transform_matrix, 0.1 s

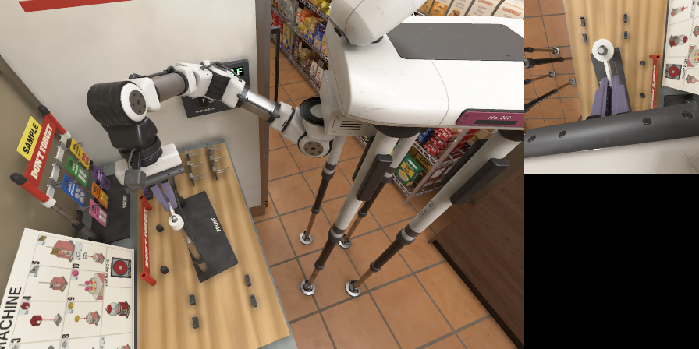R 594 327 1240, -13 22 -97, 85 52 1, 4. Base. Camera 371 592 1683, 5 -62 -78, -100 -6 -1
matrix: -0.506 0.853 -0.128 0.594 0.825 0.522 0.218 0.327 0.253 0.005 -0.967 1.240; gripper: 0.004
base: 0.000 0.000 0.000

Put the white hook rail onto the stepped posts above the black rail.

matrix: -0.506 0.853 -0.127 0.595 0.825 0.521 0.216 0.327 0.251 0.004 -0.968 1.205; gripper: 0.000
